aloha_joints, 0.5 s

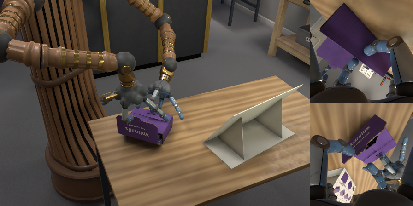R joints 55 90 -105 107 97 -67 -54, 630 -226 205, -6 23 -97, -22 95 24, 47, tips 0 -33 162, 146 0 158, 0 33 163, -146 0 157. L joints 61 49 -113 105 78 -34 -42, 585 -33 58, 19 -81 -56, -12 54 -83, 27, tips 0 23 164, 146 0 158, 0 -24 163, -146 0 157. Torso joints 402. Base. Camera 1301 -1022 1010, -47 66 -59, 82 58 0
[1.073, 0.859, -1.971, 1.829, 1.364, -0.589, -0.731, 0.14, 0.000, 0.023, 0.164, 0.146, 0.000, 0.158, 0.000, -0.024, 0.163, -0.146, 0.000, 0.157, 0.957, 1.569, -1.836, 1.872, 1.687, -1.174, -0.938, 0.24, 0.000, -0.033, 0.162, 0.146, 0.000, 0.158, 0.000, 0.033, 0.163, -0.146, 0.000, 0.157, 0.402, 0.000, 0.000, 0.000]

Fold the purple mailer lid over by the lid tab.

[1.066, 0.852, -1.974, 1.815, 1.363, -0.587, -0.736, 0.06, 0.000, 0.019, 0.162, 0.146, 0.000, 0.158, -0.001, 0.002, 0.144, -0.146, 0.000, 0.157, 1.060, 1.412, -1.780, 1.753, 1.879, -1.173, -1.216, 0.10, 0.000, -0.018, 0.162, 0.146, 0.000, 0.158, 0.000, 0.018, 0.162, -0.146, 0.000, 0.157, 0.402, 0.000, 0.000, -0.001]
